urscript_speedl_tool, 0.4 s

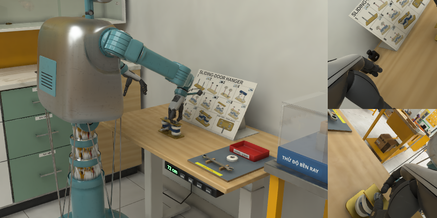R 58 680 1893, -1 100 -1, -61 -1 -79, 9, tips 18 29 107, 19 61 107, 7 44 67. L -160 606 2174, 0 100 0, -96 0 -28, 96, tips 15 12 123, 21 -106 124, 4 -106 125. Base. Camera 749, 0 31 95, 100 0 0

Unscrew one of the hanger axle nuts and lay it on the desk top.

speedl(in_tool([-0.002, -0.003, 0.000, 0.01, 0.00, 1.47]), a=5) # right
rq_move(234) # right
set_thumb([0.000, 0.000, 0.000]) # right
set_index([0.000, 0.000, 0.000]) # right
set_middle([0.000, 0.000, 0.010]) # right
speedl(in_tool([0.000, 0.000, 0.000, 0.00, 0.00, 0.00]), a=5) # left
rq_move(0) # left
set_thumb([0.000, 0.000, 0.000]) # left
set_index([0.000, 0.000, 0.000]) # left
set_middle([0.000, 0.000, 0.000]) # left
set_base([0.000, 0.000, 0.000])
